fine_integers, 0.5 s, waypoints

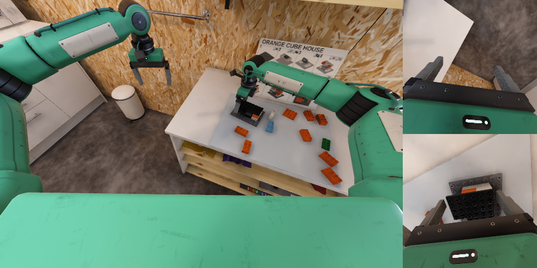R 674 -206 65, 0 1 -100, 83 -56 -1, 108. L 620 200 236, 0 0 -100, 0 100 0, 110. Base. Camera 128 1 572, 57 1 -82, 1 -100 0
67423,-20573,6528,-27694,-14650,-20,10784,62009,19952,23561,10,-31403,1,11000,0,0,0

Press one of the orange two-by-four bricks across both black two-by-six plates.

63557,-20323,8765,-27690,-14650,-4,8684,62050,19933,23493,9,-31394,-1,11000,-4,-4,0
